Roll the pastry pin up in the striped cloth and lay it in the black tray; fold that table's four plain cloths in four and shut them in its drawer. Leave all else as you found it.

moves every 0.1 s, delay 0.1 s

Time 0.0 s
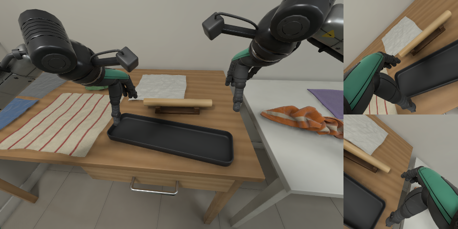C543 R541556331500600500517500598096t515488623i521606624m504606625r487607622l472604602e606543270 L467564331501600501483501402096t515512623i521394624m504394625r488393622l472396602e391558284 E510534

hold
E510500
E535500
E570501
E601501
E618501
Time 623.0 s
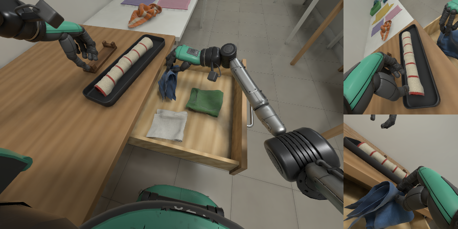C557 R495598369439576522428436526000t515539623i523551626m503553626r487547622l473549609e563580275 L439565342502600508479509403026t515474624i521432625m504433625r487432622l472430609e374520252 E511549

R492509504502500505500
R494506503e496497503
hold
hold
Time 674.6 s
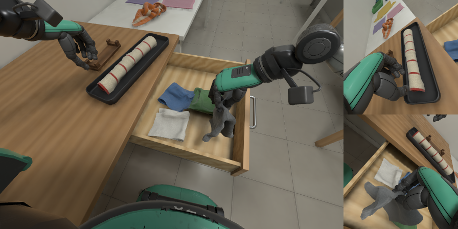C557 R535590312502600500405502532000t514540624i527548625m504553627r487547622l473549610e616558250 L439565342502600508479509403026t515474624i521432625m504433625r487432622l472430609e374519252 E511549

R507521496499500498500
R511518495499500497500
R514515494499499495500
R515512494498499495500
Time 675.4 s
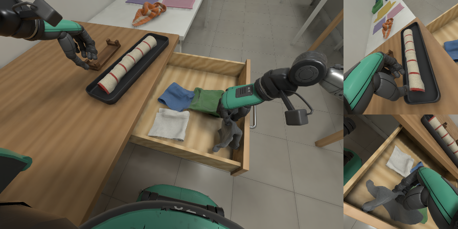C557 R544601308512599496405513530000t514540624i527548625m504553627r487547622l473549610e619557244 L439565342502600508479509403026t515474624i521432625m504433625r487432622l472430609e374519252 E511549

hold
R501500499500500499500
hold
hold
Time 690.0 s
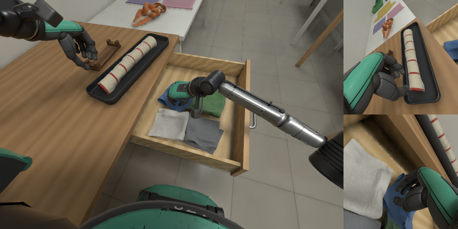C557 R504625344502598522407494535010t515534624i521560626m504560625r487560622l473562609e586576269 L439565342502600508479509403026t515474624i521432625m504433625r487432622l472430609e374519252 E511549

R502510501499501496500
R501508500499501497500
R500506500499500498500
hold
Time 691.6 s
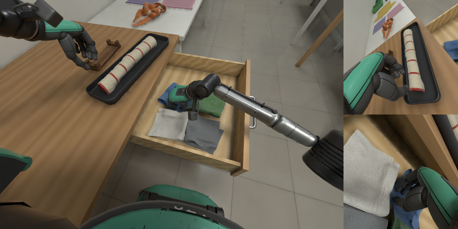C557 R505630344507598520407500536010t515534625i521560626m504560625r487560622l473562609e585577270 L439565342502600508479509403026t515474624i521432625m504433625r487432622l472430609e374519252 E511549

R500501500
R500501500
R500502500
hold
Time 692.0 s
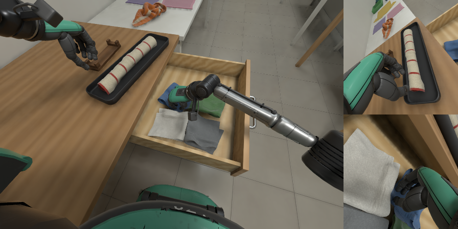C557 R505631344507598520407500536010t515534624i521560626m504560625r487560622l473562609e584577270 L439565342502600508479509403026t515474624i521432625m504433625r487432622l472430609e374519252 E511549

hold
hold
R501500500
R503500500
R505501501
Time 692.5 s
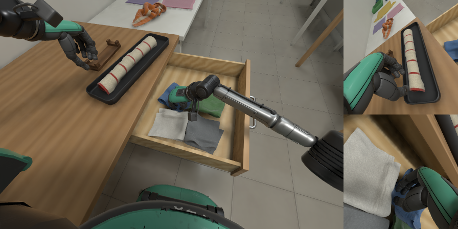C557 R505631344507598520407500536010t515534625i521560626m504560625r487560622l473562609e585577269 L439565342502600508479509403026t515474624i521432625m504433625r487432622l472430609e374519252 E511549

R505501501
R505502501
R505501500
R505501501
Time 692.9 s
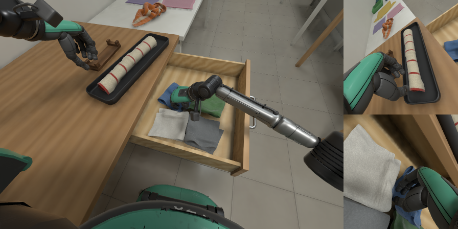C557 R507632345507598520407500536010t515534624i521560626m504560625r487560622l473562609e586577269 L439565342502600508479509403026t515474624i521432625m504433625r487432622l472430609e374519252 E511549

R504501501
R505502501
R505502501
R505502501
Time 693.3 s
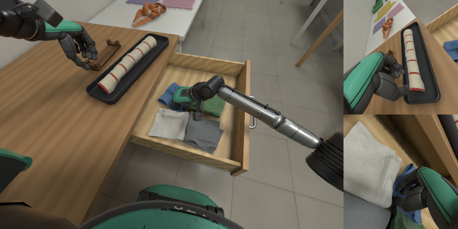C557 R509633345507598520407499536011t515534624i521560626m504560625r487560622l473562609e586577268 L439565342502600508479509403026t515474624i521432625m504433625r487432622l472430609e374520252 E511549

R505502501
R505502500
hold
hold
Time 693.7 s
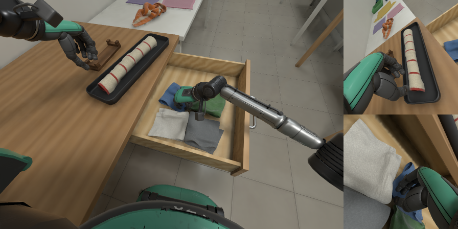C557 R511633345507598520407499536011t515534624i521560626m504560625r487560622l473562609e587577268 L439565342502600508479509403026t515474624i521432625m504433625r487432622l472430609e374520252 E511549

hold
R501502501i500499499
R502501502
R503501502500500499500
R503501503
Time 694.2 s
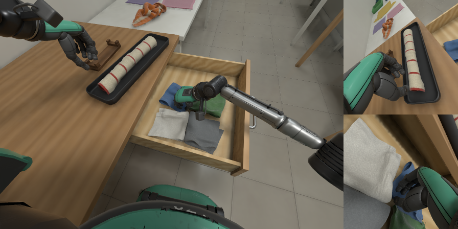C557 R511633346507598520407500536010t515534625i521559625m504560625r487560622l473562609e587577268 L439565342502600508479509403026t515474624i521432625m504433625r487432622l472430609e374519252 E511549

R503501503
R503501503
R503501503i501501501
R503501503
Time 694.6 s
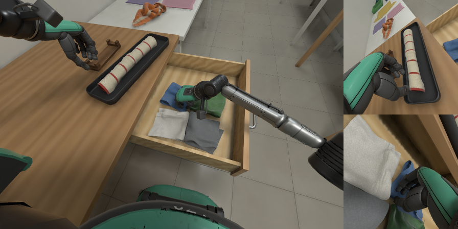C557 R512633347508598520407500536010t515534625i521559625m504560625r487560622l473562609e587577268 L439565342502600508479509403026t515474624i521432625m504433625r487432622l472430609e374520252 E511549

hold
Ri500501501
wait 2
R501498500i499502501
R501496501
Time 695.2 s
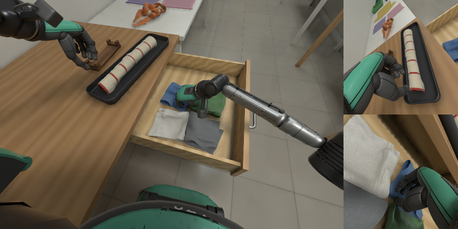C557 R513633347507598520407500536010t515534625i521559626m504560625r487560622l473562609e587576269 L439565342502600508479509403026t515474624i521432625m504433625r487432622l472430609e374520252 E511549

R500492501i499502500
R499488500i500500499
R500485499499500500500i500499499
R501484499
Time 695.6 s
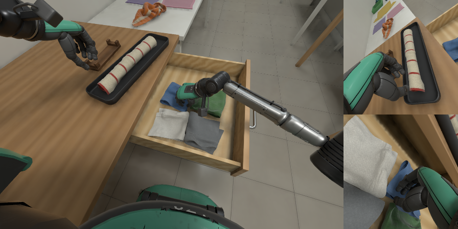C557 R513629348508598520407500536011t515534625i521560626m504560625r487560622l473562609e588575269 L439565342502600508479509403026t515474624i521432625m504433625r487432622l472430609e374519252 E511549

R502483500499500501500
R502483500499500502500
R502485500
R502487499499500501500
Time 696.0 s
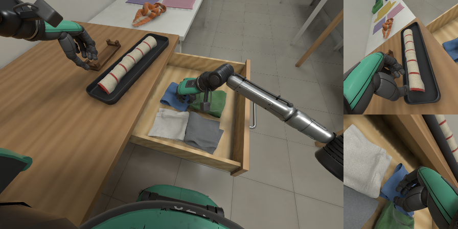C557 R514622347506598518407499536011t515534625i521560625m504560625r487560622l473562609e590573269 L439565342502600508479509403026t515474624i521432625m504433625r487432622l472430609e374519252 E511549

R501490499499500501500
R501492500
R501496500499500500500
R500498500
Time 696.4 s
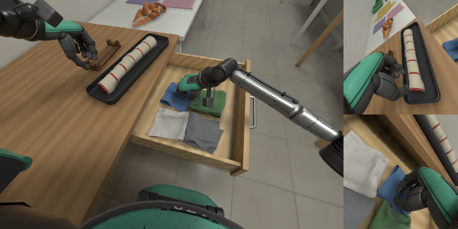C557 R514618347505598517407499536011t515534625i521560625m504560625r487560622l473562609e591572270 L439565342502600508479509403026t515474624i521432625m504433625r487432622l472430609e374519252 E511549

hold
hold
R502496499500500501500
R505492498499499501500
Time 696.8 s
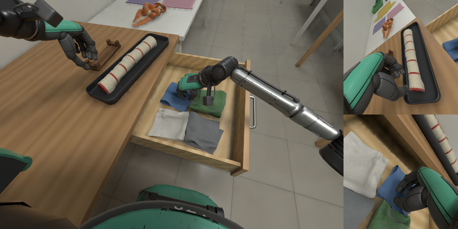C557 R514618347505598517407499536011t515534625i521560625m504560625r487560622l473562609e591572270 L439565342502600508479509403026t515474624i521432625m504433625r487432622l472430609e374519252 E511549

R508488497498499502500
R510484496498499503500
R512479495498499504500
R515475494497498504500
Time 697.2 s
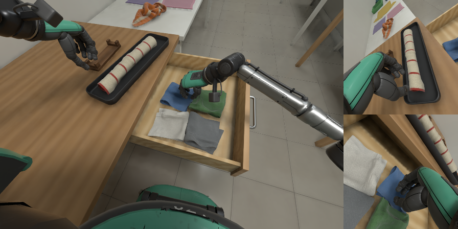C557 R517612346501599515406496535011t515534625i521560625m504560625r487560622l473562609e595570268 L439565342502600508479509403026t515474624i521432625m504433625r487432622l472430609e374519252 E511549

R517472493497498504500
R519471493497498504500
R522473493497498504500
R525475492497499504500
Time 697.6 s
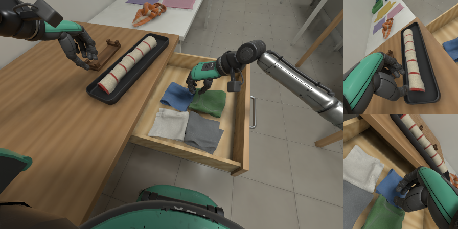C557 R524601343495599511406492532011t515534625i521560625m504560625r487560622l473562609e601567265 L439565342502600508479509403026t515474624i521432625m504433625r487432622l472430609e374519252 E511549

R527478491497499503500
R528481490497499503500e518489487
R527483490
R526483492498500502500
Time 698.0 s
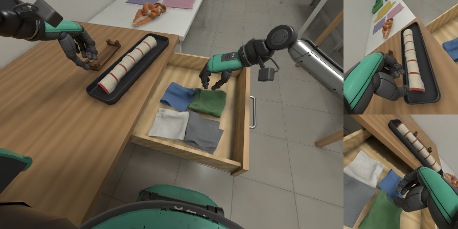C557 R536592338490599507406488532011t515534625i521560625m504560625r487560622l473562609e608563259 L439565342502600508479509403026t515474624i521432625m504433625r487432622l472430609e374519252 E511549

R522486493498499502500
R518489494498499502500
R514492495
R510493497499500501500
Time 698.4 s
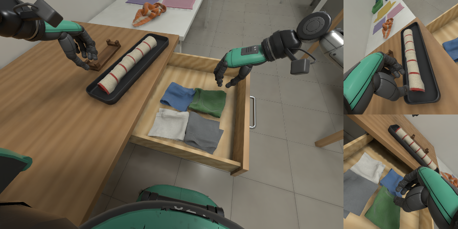C557 R544587335487599505406486531011t515534625i521560625m504560625r487560622l473562609e611561256 L439565342502600508479509403026t515474624i521432625m504433625r487432622l472430609e374519252 E511549

R505496498
hold
hold
hold
R503500499500500501500t500494500i500505500m500505500r500505500l500506500
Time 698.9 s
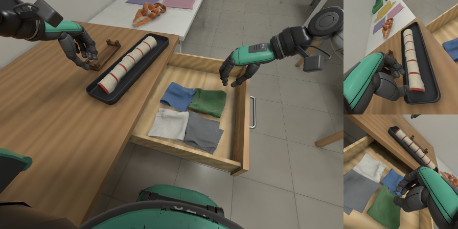C557 R546585335487599505406486531011t515534625i521560625m504560625r487560622l473562609e612560255 L439565342502600508479509403026t515474624i521432625m504433625r487432622l472430609e374519252 E511549

R508501498500500502500t500489500i500511500m500511500r500511500l500510500
R514502497501500503500t500489500l500510500
R518503496501500504500
R522504495502500505500
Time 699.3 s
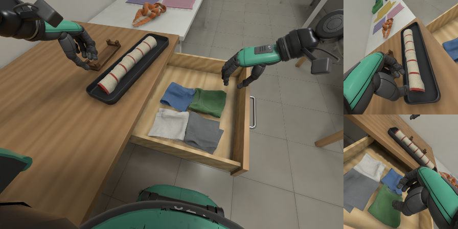C557 R551586334483598506407482531032t515523625i521570625m504570625r487571622l473572609e614561251 L439565342502600508479509403026t515474624i521432625m504433625r487432622l472430609e374519252 E511549

R527504494502500505500
R530504493502500506500
R532505493502500507500
R532506493502500508500
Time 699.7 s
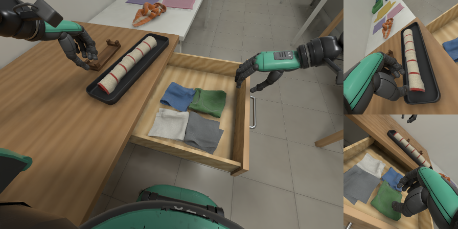C557 R563588331474596509409472530033t515523625i521571625m504571625r487571622l473573609e618561243 L439565342502600508479509403026t515474624i521432625m504433625r487432622l472430609e374519252 E511549

R531508493502500507500
R530511494502500507500
R529515494502500507500e503501488
R528518494502500508500e502502490
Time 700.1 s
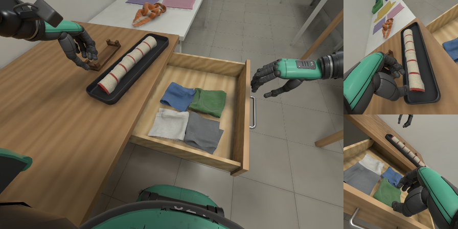C557 R575592328464592512412461529033t515523625i521571625m504571625r487571622l473573609e619562236 L439565342502600508479509403026t515474624i521432625m504433625r487432622l472430609e374520252 E511549

R527519495502500508500
R526520495502500508500
R523521496502500507500
R517524497502500506500
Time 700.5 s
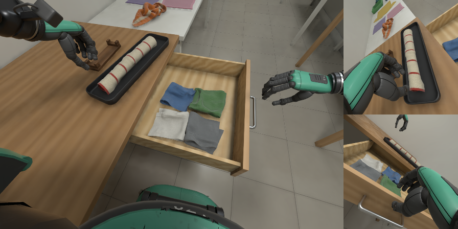C557 R586600326453587516418450528033t515523625i521571625m504571625r487571622l473573609e618565234 L439565342502600508479509403026t515474624i521432625m504433625r487432622l472430609e374519252 E511549

R512527498501500505500
R507528499501500503500
R503527500501500503500
R501524500
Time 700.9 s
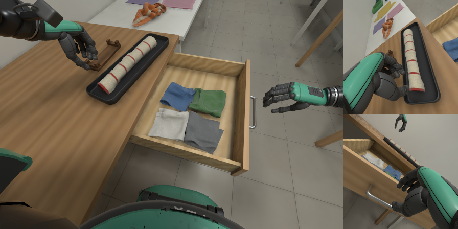C557 R589612326448583517421445527033t515523625i521571625m504571625r487571622l473573609e615570236 L439565342502600508479509403026t515474624i521432625m504433625r487432622l472430609e374519252 E511549

R501520500501500502500
R501514500
R501510500500500501500
R501505500
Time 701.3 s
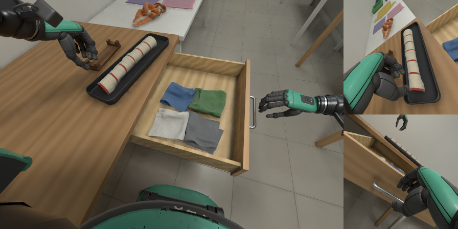C557 R589619326446582518422443526033t515523625i521571625m504571625r487571622l473573609e612573238 L439565342502600508479509403026t515474624i521432625m504433625r487432622l472430609e374519252 E511549

hold
hold
R498501500
R496504501
R493507502
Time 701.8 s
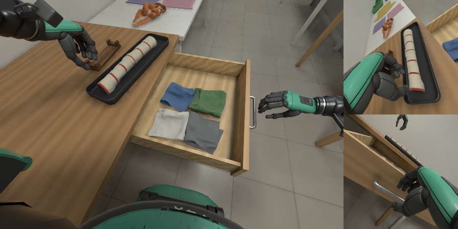C557 R589619326446582518422443526033t515523625i521571625m504571625r487571622l473573609e612574238 L439565342502600508479509403026t515474624i521432625m504433625r487432622l472430609e374520252 E511549

R492508502
R491509502
R491510503
R491510503e497502504
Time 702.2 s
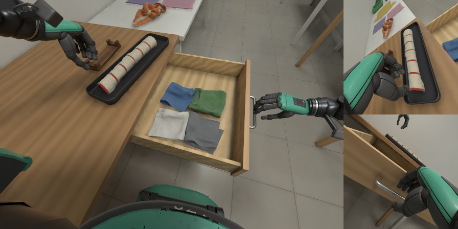C557 R585623327446582518422443526033t515523625i521571625m504571625r487571622l473573609e610576239 L439565342502600508479509403026t515474624i521432625m504433625r487432622l472430609e374520252 E511549

R492509502501499500500
R493506502
R494505501
hold
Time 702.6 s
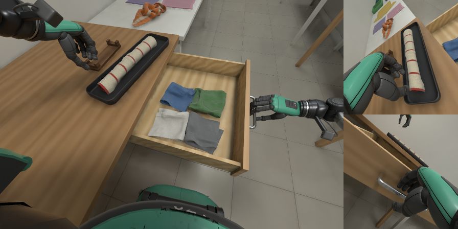C557 R582627328445582518422442525033t515523625i521571625m504571625r487571622l473573609e609577241 L439565342502600508479509403026t515474624i521432625m504433625r487432622l472430609e374519252 E511549

R500501500
hold
hold
Rt500504500i500497500m500497500r500497500l500497500
Rt500506500i500495500m500495500r500495500l500495500
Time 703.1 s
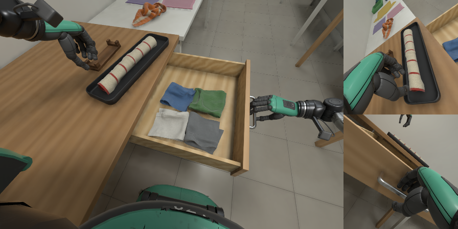C557 R582627328445582518422443525032t515523625i521570625m504570625r487571622l473572609e609577241 L439565342502600508479509403026t515474624i521432625m504433625r487432622l472430609e374520252 E511549

Rt500506500i500495500m500495500r500495500
Rt500505500i500495500m500495500r500495500l500495500
Rt500505500i500495500m500495500r500495500l500495500
Rt500504500i500495500m500495500r500495500
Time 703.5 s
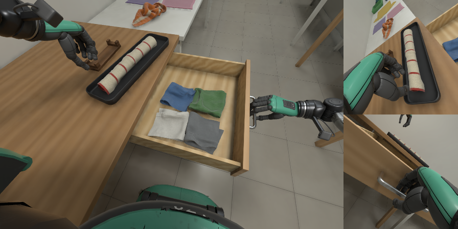C557 R582627328445582518422443525018t515530625i521563625m504564626r487564622l473566609e609577241 L439565342502600508479509403026t515474624i521432625m504433625r487432622l472430609e374520252 E511549

Rt500505500i500495500m500494500r500495500l500495500
Rt500505500i500495500m500494500r500495500l499496500
Rt500505500i500495500m500494500r500495500l499496500
Rt500505500i500494500m500494500r500495500l500495500
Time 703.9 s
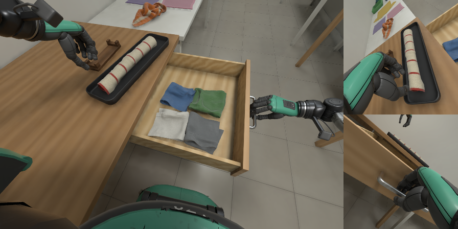C557 R582627328445582518422443525006t515536625i521557626m504556626r487558622l472560609e609577241 L439565342502600508479509403026t515474624i521432625m504433625r487432622l472430609e374520252 E511549

Rt500505500i500494500m500494500r500494500l500495500
Rt500502500m500498500r501499500l500495500
Rt501512495i500494497m500498498r501497499l500494500
Rt502524489i499488494m501496496r501495498l501499500
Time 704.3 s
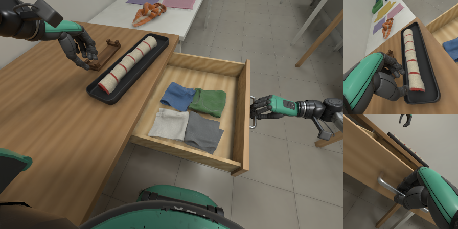C557 R582627328445582518422443525000t515538625i521554626m504552626r487556622l472555610e609577241 L439565342502600508479509403026t515474624i521432625m504433625r487432622l472430609e374520252 E511549

Rt504531484i499485492m501493496l501497499
Rl501496499
Rt503528487r501495498l501496499
R501498500499501500500t503527487m500496498l502495498
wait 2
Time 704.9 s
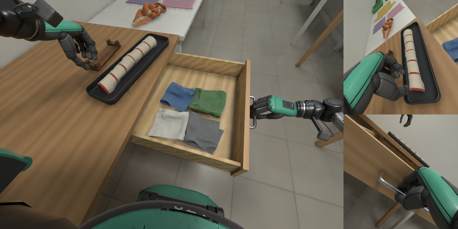C557 R582628328446582518422443525000t515541624i521552624m505550624r488554622l473557609e609577241 L439565342502600508479509403026t515474624i521432625m504433625r487432622l472430609e374519252 E511549

R499498500
R497498501
R494498502
R490497503
R485497504t504528486i499489495m500498499l501497499
R481496506i499489495m500497498r500499500
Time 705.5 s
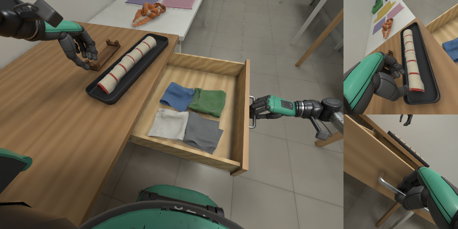C557 R580628329446582518422443525000t515540624i521549623m505548623r488550621l473556609e608578240 L439565342502600508479509403026t515474624i521432625m504433625r487432622l472430609e374519252 E511549

R476495507t504529486r500499500l500499500
R473494508
R471494509
R470494510
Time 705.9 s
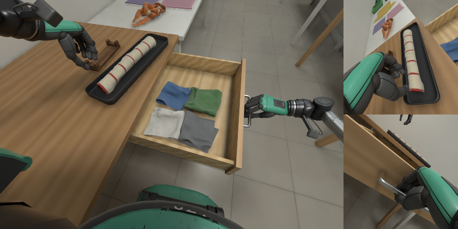C557 R573628331446582518422443526000t515540623i522548623m504547622r488549620l473555609e606579241 L439565342502600508479509403026t515474624i521432625m504433625r487432622l472430609e374519252 E511549

R470494510r500499500
R470494510e496502506
R470494509e496501507
R470494510r500499500
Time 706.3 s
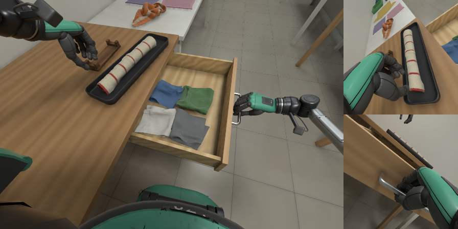C557 R563628334446582518422443526000t515540623i522548623m504547622r488548620l473555609e604581243 L439565342502600508479509403026t515474624i521432625m504433625r487432622l472430609e374519252 E511549

R470494510
R470494510
R470494510
R470494510r500499500
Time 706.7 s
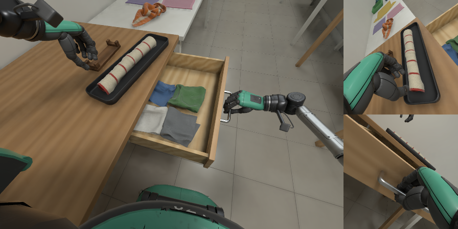C557 R554629337446582518422443526000t515540623i522548623m504547622r488547620l473555609e601583246 L439565342502600508479509403026t515474624i521432625m504433625r487432622l472430609e374520252 E511549

R471494509
R472494509
R475494508r500499499
R478494507
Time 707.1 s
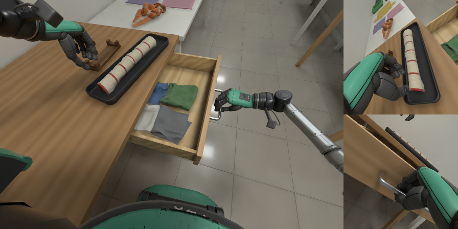C557 R545629340446582518422443526000t515541623i522548623m504547622r488546620l473555609e598584249 L439565342502600508479509403026t515474624i521432625m504433625r487432622l472430609e374520252 E511549

R485494505
hold
hold
hold
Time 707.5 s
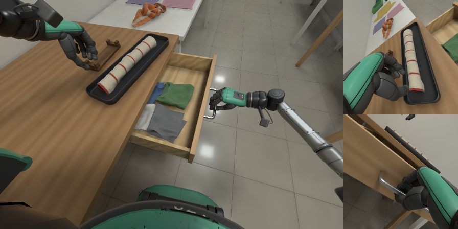C557 R542629341446582518422443526000t515541623i522548623m504547622r488546619l473555609e597584249 L439565342502600508479509403026t515474624i521432625m504433625r487432622l472430609e374520252 E511549

R490494503
R486494505
R481494506e496498508
R478494507e495499509
R474494508e492500510
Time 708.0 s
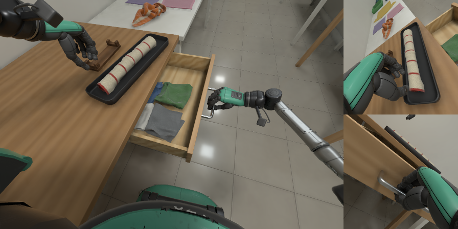C557 R538629342446582518422443526000t515541623i522548623m504547622r488546619l473555609e595584251 L439565342502600508479509403026t515474624i521432625m504433625r487432622l472430609e374520252 E511549

R471494509
R470494510
R470494510
R470494509
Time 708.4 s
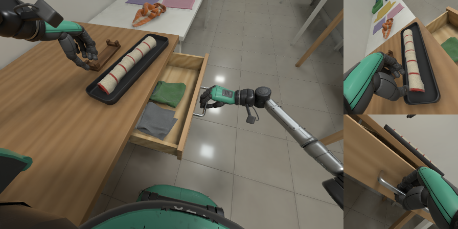C557 R529629345446582518422443526000t515541623i522548623m504547622r488546619l473555609e591585255 L439565342502600508479509403026t515474624i521432625m504433625r487432622l472430609e374520252 E511549

R470494509
R470494510
R470494510
R470494509
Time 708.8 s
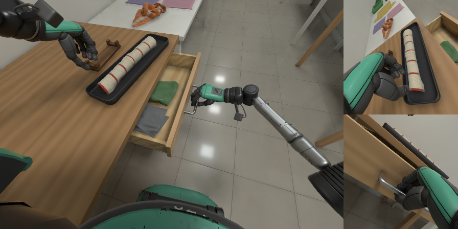C557 R520629349446582518422443526000t515541623i522548623m504547622r488546619l473555609e586586259 L439565342502600508479509403026t515474624i521432625m504433625r487432622l472430609e374520252 E511549

R470494509
R470494510e486497514
R470494510
R471494509
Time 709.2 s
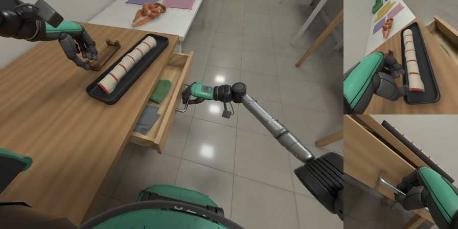C557 R510629352446582518422443526000t515541623i522548623m504547622r488546619l473555609e580586263 L439565342502600508479509403026t515474624i521432625m504433625r487432622l472430609e374520252 E511549

R473494509
R474494508
R476494507
R479494506
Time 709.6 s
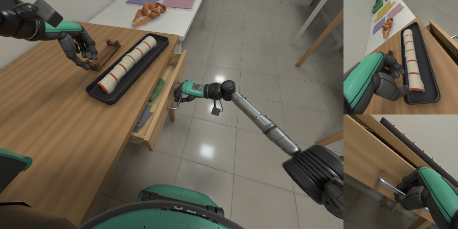C557 R502629354446582518422443526000t515541623i522548623m504547622r488546619l473555609e575586266 L439565342502600508479509403026t515474624i521432625m504433625r487432622l472430609e374519252 E511549

R481494506
R483493505
R485493505
R488494504
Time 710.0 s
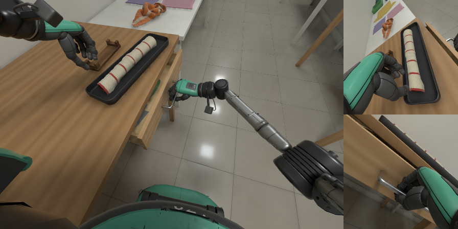C557 R498629356446582518422443526000t515541623i522548623m504547622r488546619l473555609e571585268 L439565342502600508479509403026t515474624i521432625m504433625r487432622l472430609e374519252 E511549

hold
hold
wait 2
R492494502
R491494503
